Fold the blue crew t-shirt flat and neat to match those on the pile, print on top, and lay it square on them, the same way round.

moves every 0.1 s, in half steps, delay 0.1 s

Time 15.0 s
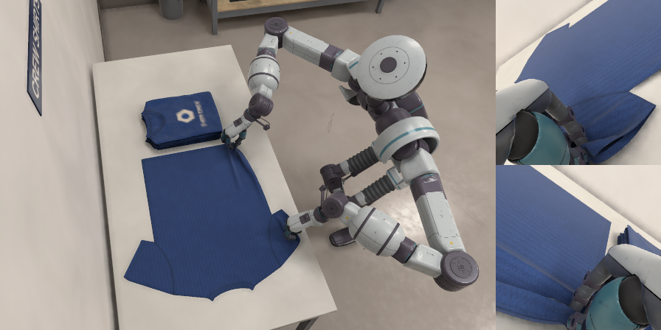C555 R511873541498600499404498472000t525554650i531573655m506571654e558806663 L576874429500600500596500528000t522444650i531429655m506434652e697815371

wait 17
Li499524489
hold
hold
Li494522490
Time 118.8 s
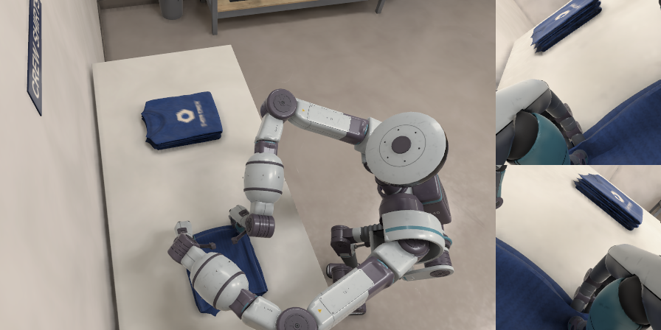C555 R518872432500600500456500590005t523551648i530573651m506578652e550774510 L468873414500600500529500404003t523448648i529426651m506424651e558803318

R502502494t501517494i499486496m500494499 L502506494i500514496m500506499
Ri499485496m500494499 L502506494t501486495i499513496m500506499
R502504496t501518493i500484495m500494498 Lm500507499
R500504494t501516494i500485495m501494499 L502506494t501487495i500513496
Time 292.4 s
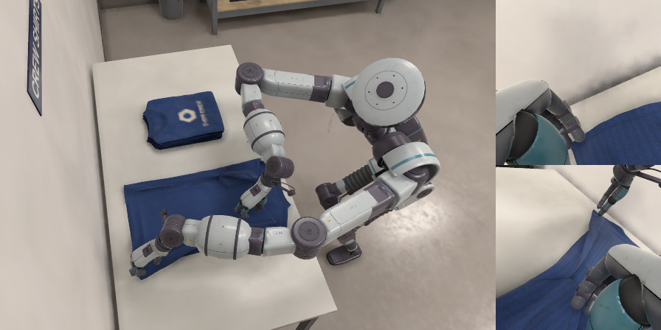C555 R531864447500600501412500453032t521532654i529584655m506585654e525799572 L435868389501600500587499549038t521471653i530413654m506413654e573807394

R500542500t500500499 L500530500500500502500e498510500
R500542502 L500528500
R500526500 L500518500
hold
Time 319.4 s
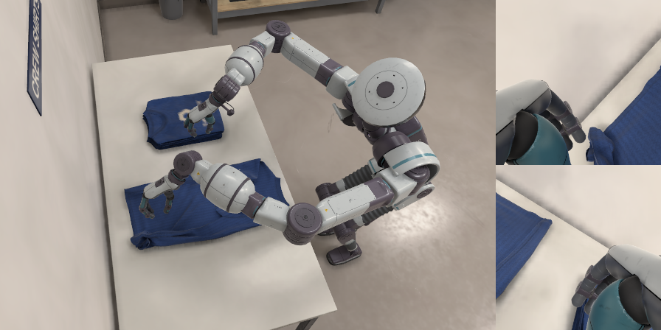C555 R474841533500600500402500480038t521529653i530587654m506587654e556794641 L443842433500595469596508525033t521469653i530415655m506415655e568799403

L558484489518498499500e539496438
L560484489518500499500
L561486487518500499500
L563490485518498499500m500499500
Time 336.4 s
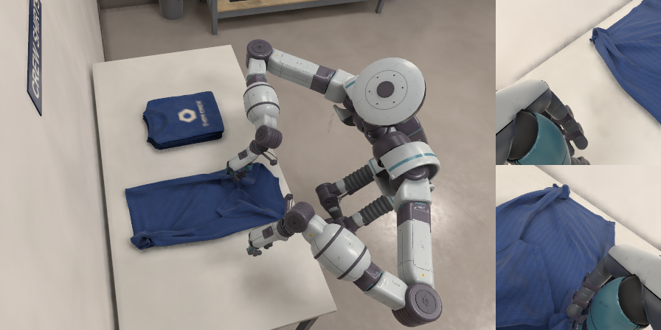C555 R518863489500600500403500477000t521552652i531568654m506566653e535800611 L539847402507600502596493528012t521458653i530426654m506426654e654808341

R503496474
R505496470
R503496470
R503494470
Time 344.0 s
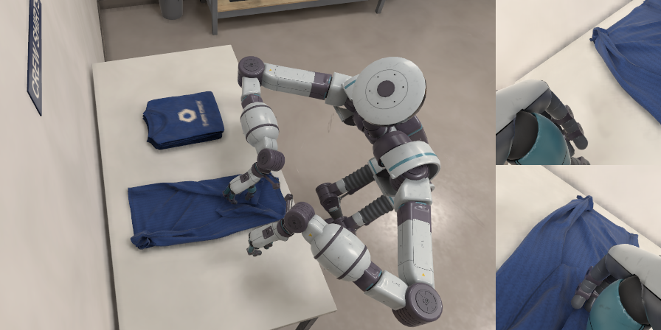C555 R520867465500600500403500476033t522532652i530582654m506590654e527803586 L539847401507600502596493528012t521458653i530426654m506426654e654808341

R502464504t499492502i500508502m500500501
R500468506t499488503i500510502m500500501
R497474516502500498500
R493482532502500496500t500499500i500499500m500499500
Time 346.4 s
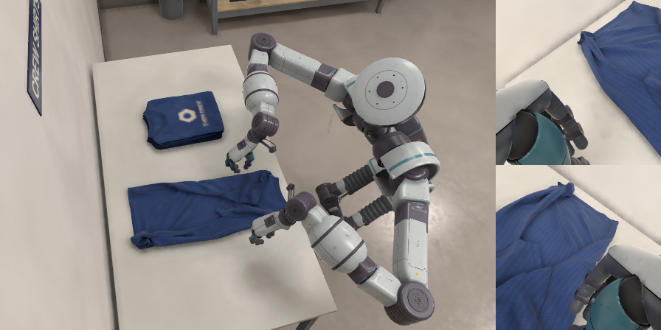C555 R520852494511599503405511472017t522539653i530576654m506577654e539794617 L542848414508600503596492527012t521458653i530426654m506426654e648808342

R524516507500492498500t500500501i500501500m500499500 L511514564502502496500
R524518509500492498500t500498501i500502501 L511516564502504496500
R526518507500492498500t500497501i500502501m500501501 L509520562
R524520507498492498500 L509522560502502498500
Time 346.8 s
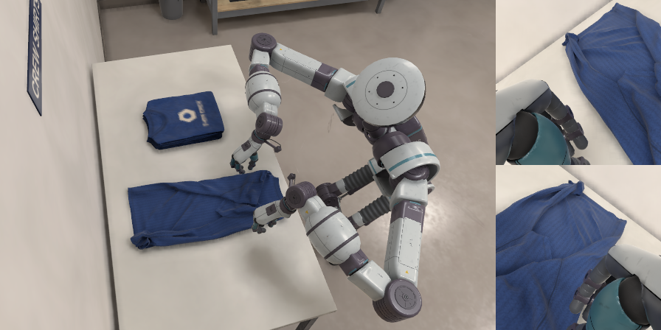C555 R525855496511599504407512466015t522540653i530576655m506576654e540796619 L545851428510599503596490525012t521458653i530426654m506426654e640809344

R524520507498492498500m500499500 L509522558502502496500
R522524509500494498500m500499500 L508526556e457508516
R522526507t500501500i500499500 L506528556500502498500e455508518
R518530505500500498500 L504536552502502498500e459516518
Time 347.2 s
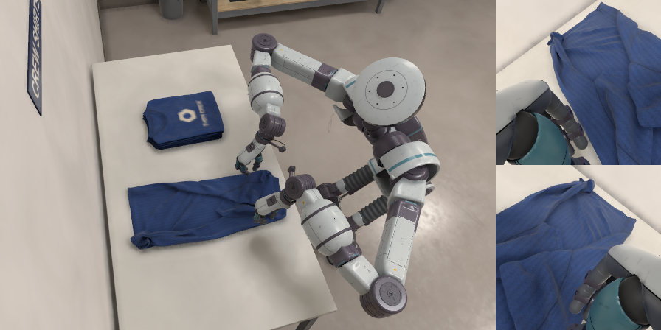C555 R530860497512599504408513462015t522540654i530576655m506575655e541799622 L547856440512599503596488524012t521458653i530426654m506426654e630812347

R514532503500500498500m500499500 L504544546
R506532502e500510500 L503546532502500498500
R502530500t500501500i500499500 L503544516
R500528500 L500542506
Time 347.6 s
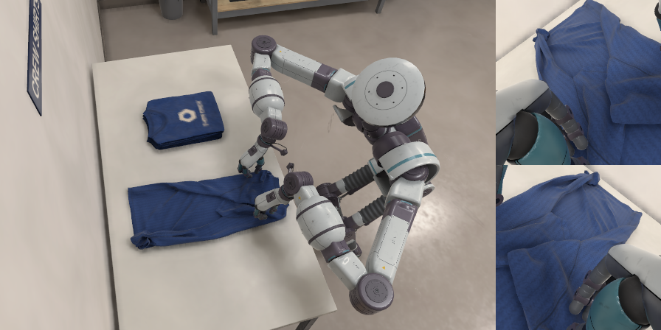C555 R533867498513599504409513462013t522541654i530575655m506575655e541802622 L548865448513599504596486523012t521458653i530426654m506426654e623816351

R500524500 L500538500500500500500
R500514500 L500524500
hold
R500500500
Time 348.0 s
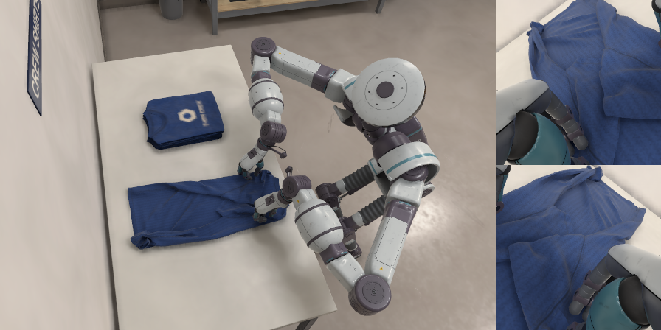C555 R533870498513599504409513462012t522542654i530574655m506574655e541804622 L548872448514599504596486523012t521458653i530426654m506426654e623820351

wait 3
L500502498
hold
hold
Li500500501
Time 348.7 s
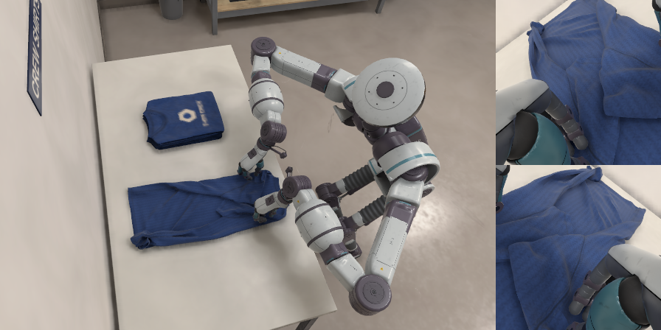C555 R533870498513599504409513462012t522542654i530574655m506574655e541804622 L548872448513599504596486523012t521458653i530426654m506426654e623820351

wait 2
Li500499500
hold
R500502500 L500504500
R500508500 L500508500
R500510500 L500510500i500499500
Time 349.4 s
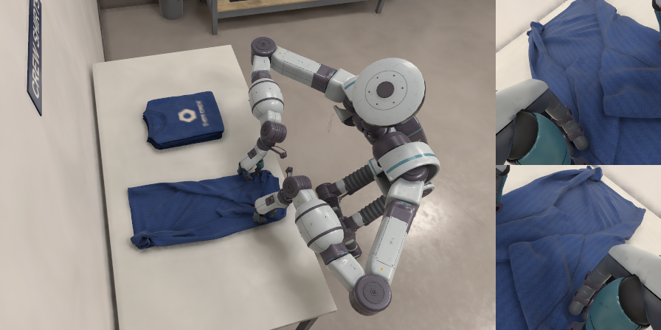C555 R533871498513599504409513462012t522542654i530574655m506574655e541804622 L548872448513599504596486523012t521458653i530426655m506426654e623820351

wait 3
Li500498500
hold
R500504500i500501500
R500506500 Li500498501
hold
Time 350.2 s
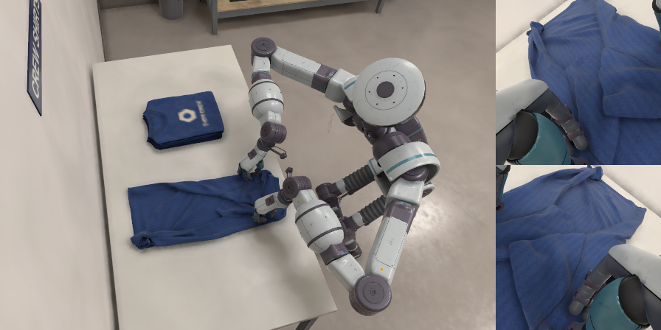C555 R533872498513599504408513462012t522542654i530574655m506574654e541805622 L548872448513599504596486523012t521458653i530426654m506426654e623821351

Li500498501
hold
Ri501501500 Li500497501
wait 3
R500506500
Ri500501501
hold
Ri499502501m499501501
Rm499502501
R500506500502500498500
R504506502 L504506500
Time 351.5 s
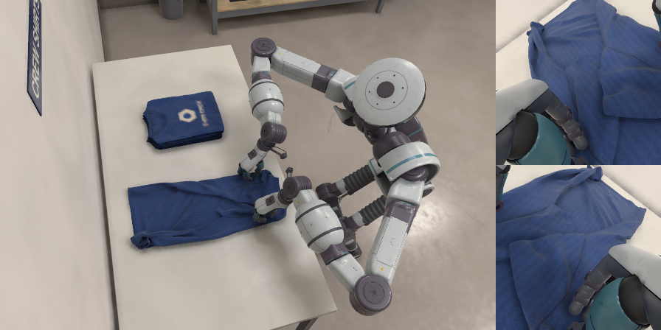C555 R533872498512599504408513462012t522542654i530574655m505574654e541805622 L548872448513599504596487523012t521458653i530426654m506426654e623821351

R510506504i500502500 L510506502i500497501
R518506505m500501500 L518506505e504496498
R522506507 L522506507i500498501
R522506507m501501500 L522504507i500499501
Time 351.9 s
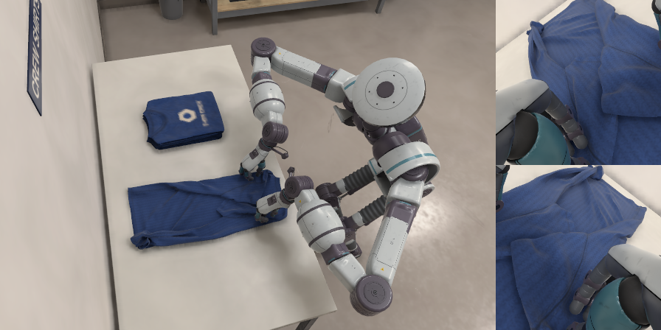C555 R535872498513599504408513462013t522542654i529575654m505575654e541805622 L550872449513599504596487523013t521458653i530424655m506426654e624821351

R520506507m501501501 L520506505
R514506505 L514506505i500501500
Rm500500501
R502506502
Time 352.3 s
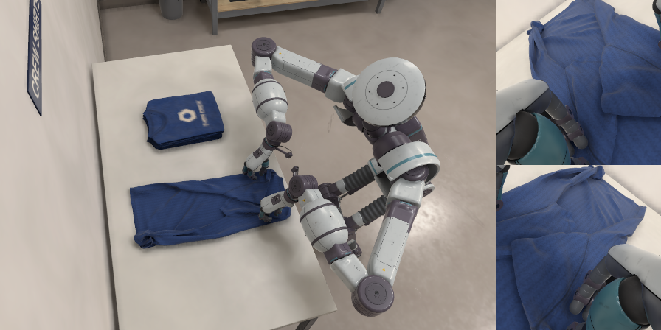C555 R539872499513599504408513462013t522542654i529575654m506575655e542805623 L553872450513599504596487523013t521458653i530424656m506426654e625820350

Ri501500501 Li500501500
hold
Li500501499
hold
R506506502 L506504502
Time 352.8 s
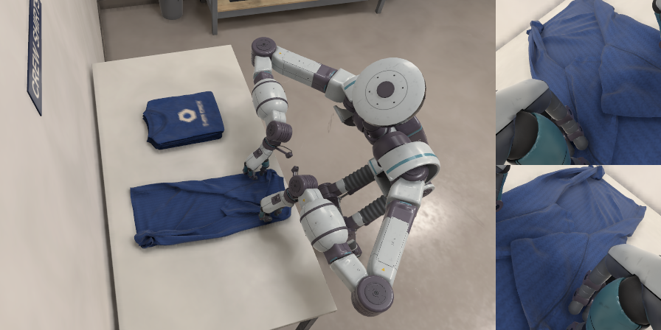C555 R539872500513599504408513462012t522542654i530574655m506574655e542805623 L553872450513599504596487523012t521458653i530426655m506426654e625821351

R512506503i500500499 L514504503
R520506507 L520504505
R524506509 L524504507
R526506509m500501500 L524504509
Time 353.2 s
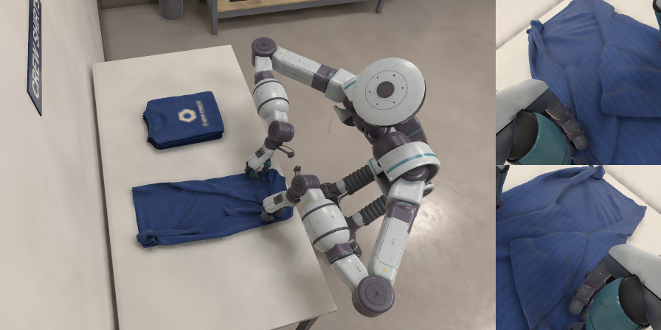C555 R542872500513599504408513462012t522542654i530574654m506574655e542805623 L556873451513599504596487523012t521458653i530426654m506426654e626821350

R522506507e500494502 L522504509i501500500
R516506505i499501501e500494502 L516504505
Rm499501501
Li500499501
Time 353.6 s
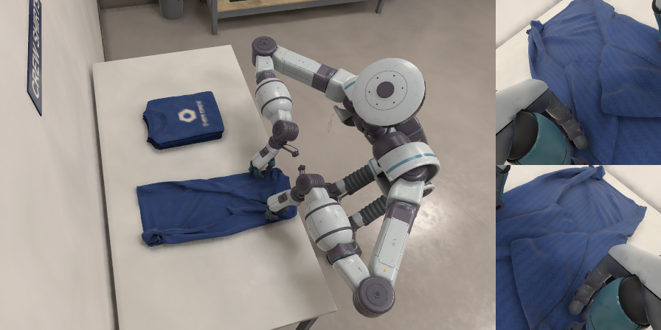C555 R546872501513599504409513462012t522542654i530574654m506574654e542805624 L560872452513599504596487523012t521458653i531426654m506426654e626821350

hold
hold
R500502502 L500500500i499499500
R498488502m500502500 L500484500m500499500
R498470500t500499499i501502500 L498464500t500501500i500498500e494474498
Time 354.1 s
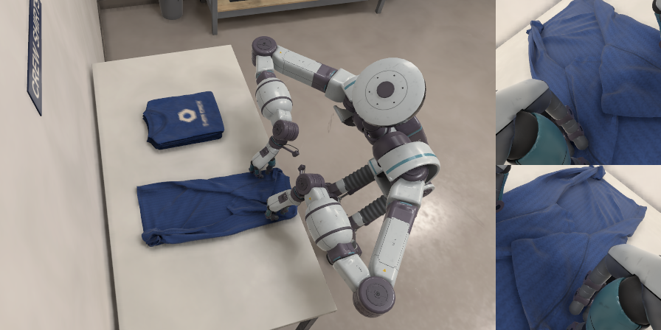C555 R546871501513599504409514462013t522542654i529574655m505574655e542804624 L560872452513599504596486523012t521458653i530426655m506426654e626821350

R496458498t500499500m501501500 L494452498
R494454498i500501500 L490452494498502502500t500501500i500499500m500499500
R486458499500502502500 L483456487498506502500t500501500
R478462501498504504500t500499500 L475458477500506504500t500501500m500499500
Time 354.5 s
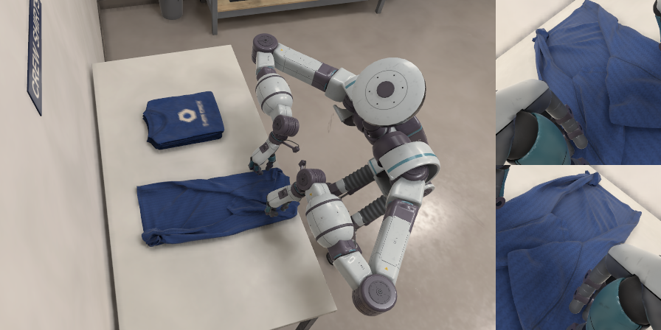C555 R545863501513599504408514462015t522541653i530576655m506576655e543801624 L559863451512599503597487522014t521459653i530424655m506425654e625816350

R468464505498506504500 L466460465500508504500
R460464510500506504500t500499500m500501500 L458460456500508506500t500501500i500499500m500499500
R448466512500506504500 L450464452498508506500e527480487
R439470513500506506500t500499500i500501500e513484517 L446470448498508506500t500501500m500499500e526482489
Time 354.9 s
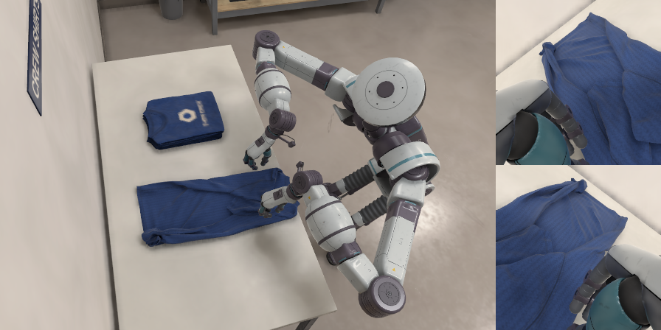C555 R537855503510599503407511466016t522540653i530576655m506576655e544797626 L551854444509600503598490517016t521460653i530424655m506424654e630812348

R433472515498506506500e513486517 L442476455500510506500e520490493
R431474517498506506500m500501500e513490517 L440482463500510506500t500501500i500499500m500499500e510496496
R433480517498508506500t500499500i500501500e511496516 L441488469500512506500
R437484515498508504500 L439490475500516506500t500501500i500499500m500499500
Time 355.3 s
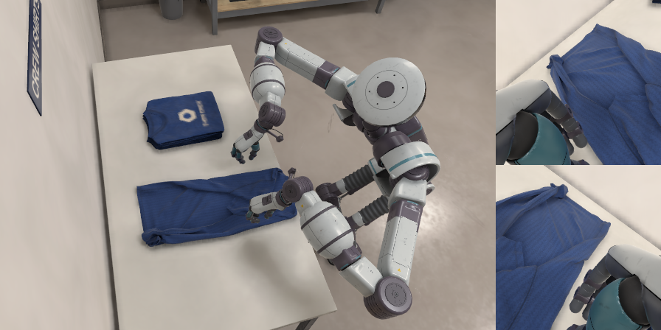C555 R523850506507600502405507470018t521539653i530577655m506577655e547795629 L538849435506600502599494509018t521461653i530423655m506423654e633810346

R439486513500510504500t500499500m500501500 L437492475500518504500
R438488511500512504500i500501500 L437494475500518502500t500501500i500499500m500499500
R440488509500512504500t500499500 L439494475500516504500
R440490511500512504500 L439492477500516504500t500501500i500499500m500499500e482498507
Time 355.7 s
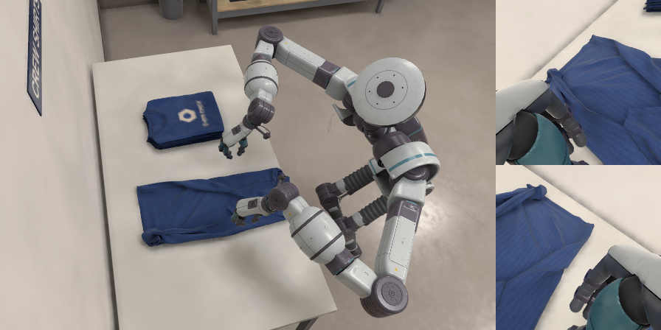C555 R510847509505600501403505477020t521538653i530578655m506578655e547794630 L525848429505600501600495497020t521462653i530422655m506422654e630810347

R442490511500512504500t500499500i500501500m500501500 L439492479500516504500e478496509
R444492510498512504500 L439494479500516504500i500499500m500499500e478500509
R444494508498510504500t500499500m500501500 L441498479500516504500e478504509
R446496508500510502500 L443498478500514504500t501501500i500499500m500499500
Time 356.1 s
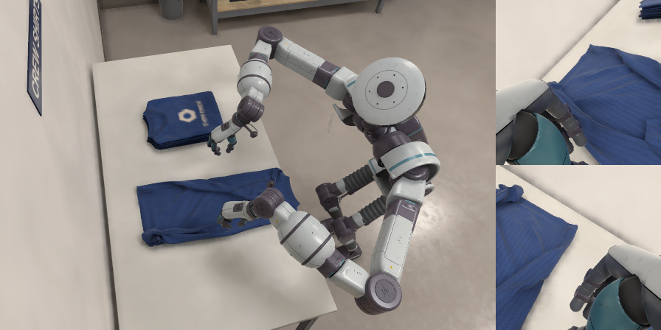C555 R498845511503600500401503486022t521537653i530579655m506579655e546794629 L512847425503600500599497485022t521463653i530421655m506421654e626810349

R450494506500510502500t500499500i500501500m500501500 L445496480500514504500
R452494506500510504500e493492488 L449498484500512502500t500501500
R456498506500508504500t500499500i500501500m500501500 L453498484500512502500t500501500i500499500m500499500
R460498506500508502500 L455498486500510502500t500501500
